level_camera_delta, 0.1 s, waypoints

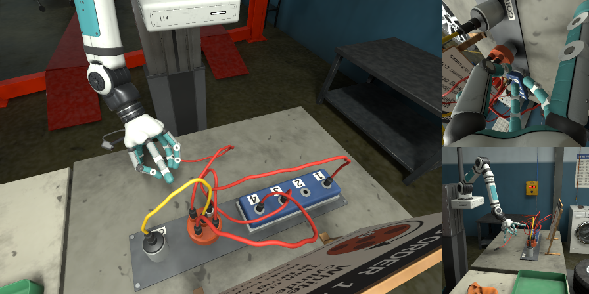R -134 465 333, 44 80 -41, 69 0 72, 32, tips 0 -24 147, 112 -36 130, 14 20 147, -14 19 146, -108 -35 134. Base. Camera 637, 2 75 66, 100 -2 0

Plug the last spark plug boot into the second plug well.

R463512561499496516500t500500500i501500499m500500500r500500500l496499497 B500500500
